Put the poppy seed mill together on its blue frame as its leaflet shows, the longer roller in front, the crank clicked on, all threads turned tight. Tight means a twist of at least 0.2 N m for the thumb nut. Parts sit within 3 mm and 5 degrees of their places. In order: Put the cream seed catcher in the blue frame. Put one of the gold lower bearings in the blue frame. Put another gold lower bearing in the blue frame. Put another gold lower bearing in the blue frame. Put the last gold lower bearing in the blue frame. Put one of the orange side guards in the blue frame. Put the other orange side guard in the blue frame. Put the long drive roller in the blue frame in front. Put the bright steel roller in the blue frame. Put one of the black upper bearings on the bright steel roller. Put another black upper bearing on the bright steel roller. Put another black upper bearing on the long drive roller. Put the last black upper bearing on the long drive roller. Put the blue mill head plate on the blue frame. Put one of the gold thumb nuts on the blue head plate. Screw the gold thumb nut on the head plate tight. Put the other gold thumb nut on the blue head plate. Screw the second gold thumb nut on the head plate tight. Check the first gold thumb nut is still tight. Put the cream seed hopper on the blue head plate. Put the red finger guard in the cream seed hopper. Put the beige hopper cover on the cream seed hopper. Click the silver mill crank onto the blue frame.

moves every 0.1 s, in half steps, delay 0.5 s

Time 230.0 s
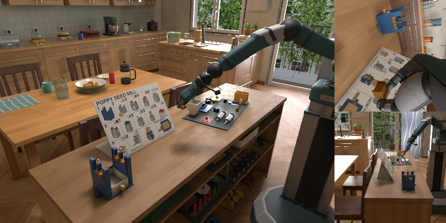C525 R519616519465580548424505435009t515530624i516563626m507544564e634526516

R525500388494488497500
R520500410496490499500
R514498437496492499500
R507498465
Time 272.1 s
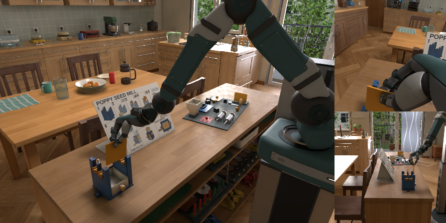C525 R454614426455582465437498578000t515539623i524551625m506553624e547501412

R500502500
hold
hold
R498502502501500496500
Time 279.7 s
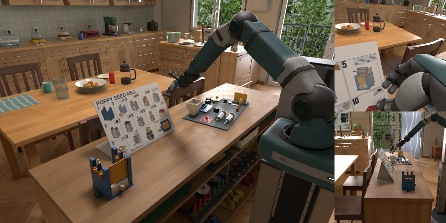C525 R503616551444583506510499600021t515529625i524564625m506564625e567518461

B434500498
B434500497
B435500497
B439500498
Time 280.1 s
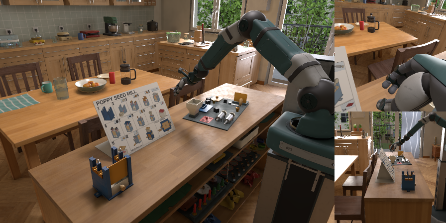C525 R517616566444583506510500599021t515529625i524564625m506564625e580518476

B444500498
B451500498
B459500499
B469500499
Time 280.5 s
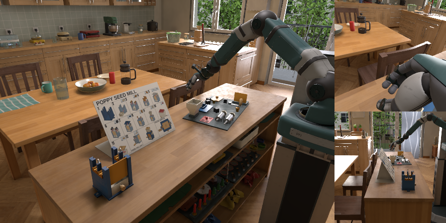C525 R536616588444583506511500599021t515529625i524564625m506564625e599518497

B479500499
B490500500
B498500495
B500500482
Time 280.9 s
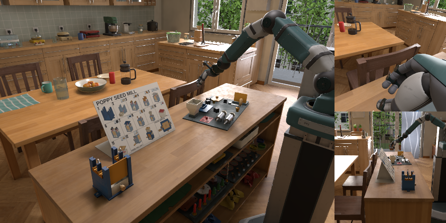C525 R554616608444583507512500599021t515529625i524564625m506564625e616518516

B500500466
R505500505 B500500452
B500500442
B500500435
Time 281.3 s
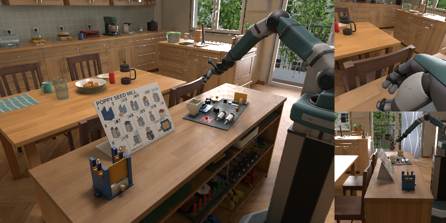C525 R561616615444583507512500599021t515529625i524564625m506564625e623518524

B501500432
R502500500 B500500432
B500500438
B500500448
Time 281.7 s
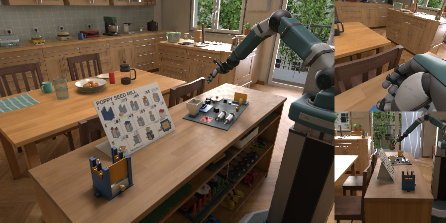C525 R575616625445583512521500598021t515529625i524564625m506564625e628518528

B500500461
R498500500 B500500475
R498500500
hold
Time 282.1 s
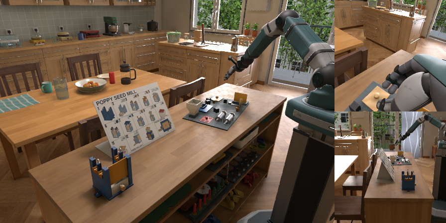C525 R608616641449583523541500591021t515529625i524564625m506564625e640518535

R498498498
hold
R500500500
hold
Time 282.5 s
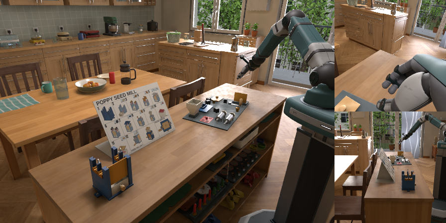C525 R629616647452583529552500586021t515529625i524564625m506564625e648518538

hold
hold
R502520500
R502544500
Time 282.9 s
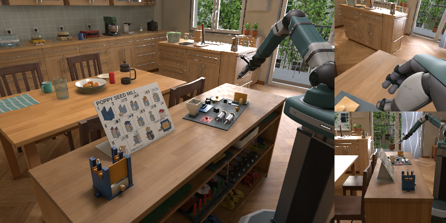C525 R629616647452583529552500586021t515529625i524564625m506564625e648518538

R504560503
R506566503500502500500
R504556501
R502540500
R502522500
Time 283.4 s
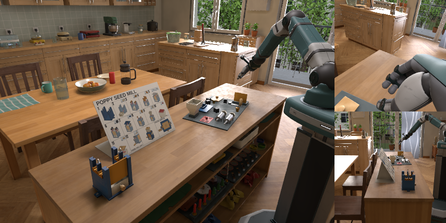C525 R629617647452583529552500586021t515529625i524564625m506564625e648519538

hold
hold
hold
R512522500500502500500
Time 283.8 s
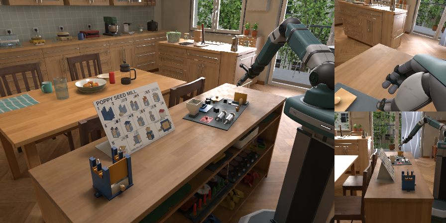C525 R630630647452583529552500585021t515529625i524564625m506564625e648527543

R522546499500504500500
R520556501
R512552500500502500500
R506542499
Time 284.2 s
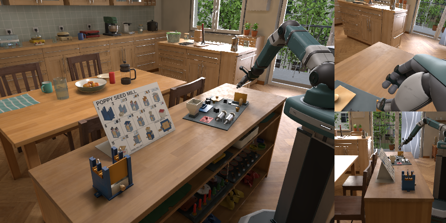C525 R630633647452583529552500585021t515529625i524564625m506564625e648529544

R504532499
R502518500
hold
hold
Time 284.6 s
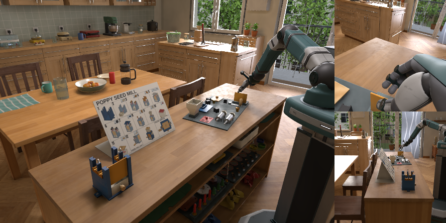C525 R634643647453583530554500584021t515529625i524564625m506564625e649535546

hold
Rt500507500i500495500m500495500
hold
Rt500507500i500495500m500495500
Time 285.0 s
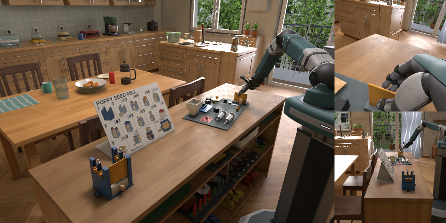C525 R634648648453583530554500584021t515529625i524564625m506564625e650540548

Rt500506500i500495500m500495500
Rt500506500i500495500m500495500
Rt500506500i500494500m500495500
Ri500494500m500495500
Rt500505498i500498499m500499499
